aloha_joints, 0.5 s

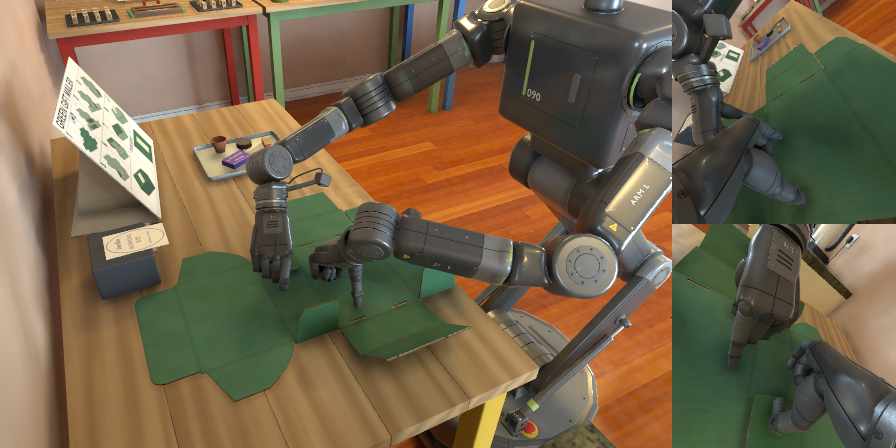R joints 65 14 -60 44 89 -57 -55, 623 -53 793, 3 8 -100, 35 93 8, 30, tips 15 16 107, 16 78 108, 6 44 75, -10 40 66, -21 39 60. L joints 52 13 -47 70 66 -73 -44, 534 14 795, 1 2 -100, -19 98 1, 60, tips 15 4 125, 15 -98 126, 6 -44 69, -10 -41 62, -22 -40 56. Torso joints 276. Base. Camera 855 657 1463, -35 -73 -59, -90 44 -1
[0.912, 0.231, -0.814, 1.223, 1.147, -1.268, -0.770, 0.62, 0.015, 0.004, 0.125, 0.015, -0.098, 0.126, 0.006, -0.044, 0.069, -0.010, -0.041, 0.062, -0.022, -0.040, 0.056, 1.142, 0.238, -1.054, 0.775, 1.554, -1.003, -0.968, 0.31, 0.015, 0.016, 0.107, 0.016, 0.078, 0.108, 0.006, 0.044, 0.075, -0.010, 0.040, 0.066, -0.021, 0.039, 0.060, 0.276, 0.000, 0.000, 0.000]

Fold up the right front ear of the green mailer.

[0.912, 0.219, -0.840, 1.188, 1.118, -1.273, -0.762, 0.45, 0.015, 0.001, 0.126, 0.015, -0.094, 0.127, 0.006, -0.045, 0.065, -0.010, -0.042, 0.058, -0.021, -0.041, 0.053, 1.148, 0.498, -1.070, 1.228, 1.542, -1.066, -0.706, 0.31, 0.016, 0.016, 0.106, 0.016, 0.079, 0.108, 0.006, 0.043, 0.074, -0.010, 0.040, 0.066, -0.021, 0.038, 0.060, 0.276, 0.000, 0.000, 0.000]
